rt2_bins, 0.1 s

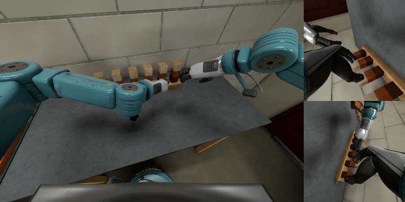R 490 -170 177, 54 -6 -84, 12 99 0, 59, tips 15 10 124, 21 84 125, 4 84 125. L 507 -10 144, 85 19 -50, -21 98 1, 53, tips 15 -13 124, 21 -81 125, 4 -81 125. Base. Camera 165 0 458, 61 0 -79, 0 -100 0

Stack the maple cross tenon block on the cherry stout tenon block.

0 128 128 128 128 128 128 98 128 128 128 128 128 128 128 128 128 118 126 124 128 128 128 98 128 128 128 128 128 128 128 128 128 128 128 128
